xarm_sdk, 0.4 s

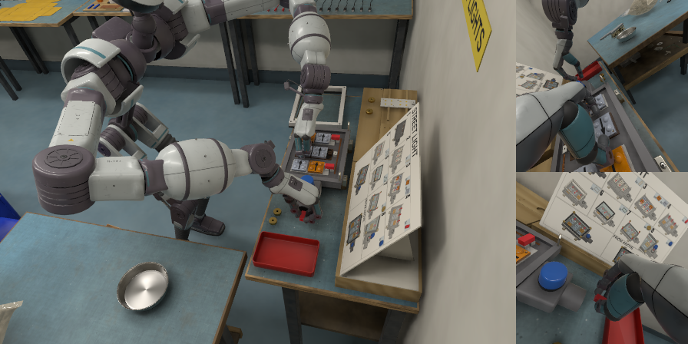R 751 -265 876, -1 0 -100, 100 4 -1, 8, tips 22 44 153, 34 72 155, 8 73 154. L 665 12 868, 1 -1 -100, -14 99 -1, 30, tips 24 -23 133, 24 -93 135, 8 -54 93. Base. Camera 995 -906 1769, -35 61 -71, 91 39 -12
right.set_servo_cartesian([751.2, -264.6, 876.3, -179.7, -0.2, 92.4])
right.set_gripper_position(57)
right.move_thumb(21.8, 43.7, 152.8)
right.move_index(34.2, 71.6, 154.7)
right.move_middle(8.3, 72.5, 153.8)
left.set_servo_cartesian([665.2, 12.5, 868.3, -179.4, 0.2, -171.9])
left.set_gripper_position(213)
left.move_thumb(23.9, -23.5, 133.5)
left.move_index(24.5, -92.9, 134.6)
left.move_middle(8.5, -54.4, 92.8)
base.move(0.0, 0.0, 0.0)

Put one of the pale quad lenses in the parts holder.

right.set_servo_cartesian([751.5, -264.4, 876.2, -179.6, -0.2, 92.4])
right.set_gripper_position(0)
right.move_thumb(26.5, 69.8, 142.8)
right.move_index(30.8, 57.5, 149.8)
right.move_middle(8.3, 61.1, 148.5)
left.set_servo_cartesian([665.4, 12.7, 861.0, -179.3, 0.3, -171.9])
left.set_gripper_position(217)
left.move_thumb(23.9, -23.5, 133.0)
left.move_middle(8.5, -54.4, 92.9)
base.move(-0.1, 0.1, 0.0)
